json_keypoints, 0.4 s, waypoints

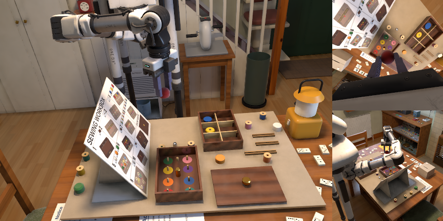R 685 118 349, 0 0 -100, -76 65 0, 36. Base. Camera 1460 164 789, -83 -5 -56, 0 100 -9
{"arm": {"points": [684.6, 118.0, 468.7, 705.9, 100.1, 348.7, 663.3, 136.2, 348.7]}, "base": [0.0, 0.0, 0.000]}

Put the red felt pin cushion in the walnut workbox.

{"arm": {"points": [605.9, 261.7, 452.4, 625.3, 244.8, 332.4, 587.4, 279.2, 332.4]}, "base": [0.0, 0.1, 0.000]}
